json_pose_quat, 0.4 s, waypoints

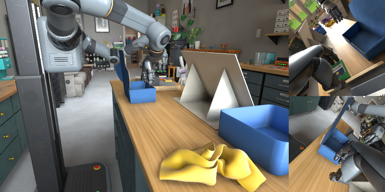R 421 -255 938, 1 1 -100, 4 100 1, 37, tips 16 20 124, 26 73 124, 6 73 124, -15 73 121. L 595 77 946, 0 -1 -100, 8 100 -1, 59, tips 17 -9 124, 27 -84 125, 6 -84 125, -13 -42 57. Base. Camera 194 -1040 1096, 25 93 -27, 97 -26 -1
{"right": {"position": [0.421, -0.255, 0.938], "rotation": [0.004, 0.019, 1.000, 0.004], "gripper": 0.037, "thumb": [0.016, 0.020, 0.124], "index": [0.026, 0.073, 0.124], "middle": [0.006, 0.073, 0.124], "ring": [-0.015, 0.073, 0.121]}, "left": {"position": [0.595, 0.077, 0.946], "rotation": [0.001, -0.042, -0.999, 0.003], "gripper": 0.059, "thumb": [0.017, -0.009, 0.124], "index": [0.027, -0.084, 0.125], "middle": [0.006, -0.084, 0.125], "ring": [-0.013, -0.042, 0.057]}, "base": [0.000, 0.000, 0.000]}

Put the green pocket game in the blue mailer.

{"right": {"thumb": [0.017, 0.020, 0.123], "index": [0.026, 0.074, 0.124]}, "left": {"position": [0.470, -0.019, 0.925], "rotation": [0.005, -0.072, -0.997, 0.002], "gripper": 0.045, "thumb": [0.018, -0.026, 0.122], "index": [0.026, -0.077, 0.125], "middle": [0.006, -0.076, 0.123], "ring": [-0.013, -0.041, 0.057]}}
